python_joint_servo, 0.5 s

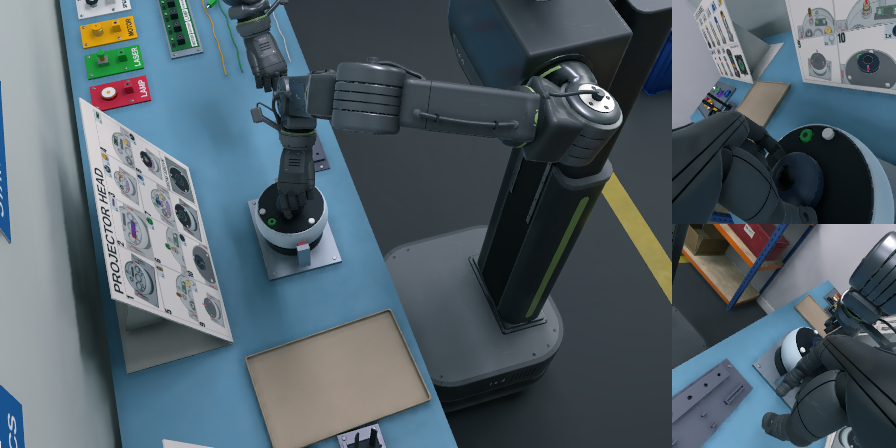R joints 95 65 -109 107 124 -60 -74, 429 -221 167, 0 0 -100, -18 98 0, 9, tips 12 24 104, 12 55 106, 5 37 62, -8 34 55, -18 33 50. L joints 107 -10 -133 90 97 -80 160, 462 8 109, 0 0 -100, -37 -93 0, 33, tips 13 -8 104, 12 -69 105, 5 -37 62, -8 -34 55, -18 -33 50. Torso joints 755. Base. Camera 598 774 1202, -15 -53 -83, -96 28 0
right.servo_j([1.664, 1.134, -1.907, 1.861, 2.171, -1.045, -1.283])
right.gripper.move(0.009)
right.move_thumb(0.012, 0.024, 0.104)
right.move_index(0.012, 0.055, 0.106)
right.move_middle(0.005, 0.037, 0.062)
right.move_ring(-0.008, 0.034, 0.055)
right.move_little(-0.018, 0.033, 0.050)
left.servo_j([1.860, -0.170, -2.329, 1.571, 1.684, -1.400, 2.795])
left.gripper.move(0.033)
left.move_thumb(0.013, -0.008, 0.104)
left.move_index(0.012, -0.069, 0.105)
left.move_middle(0.005, -0.037, 0.062)
left.move_ring(-0.008, -0.034, 0.055)
left.move_little(-0.018, -0.033, 0.050)
torso.move(0.755)
base.move(0.000, 0.000, 0.000)

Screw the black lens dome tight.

right.servo_j([1.664, 1.134, -1.907, 1.860, 2.172, -1.046, -1.285])
right.move_little(-0.018, 0.033, 0.049)
left.servo_j([1.854, 0.166, -2.302, 2.007, 0.834, -1.094, 2.172])
left.gripper.move(0.016)
left.move_thumb(0.013, -0.020, 0.104)
left.move_index(0.014, -0.055, 0.104)
left.move_middle(0.005, -0.037, 0.059)
left.move_ring(-0.008, -0.034, 0.052)
left.move_little(-0.017, -0.033, 0.048)
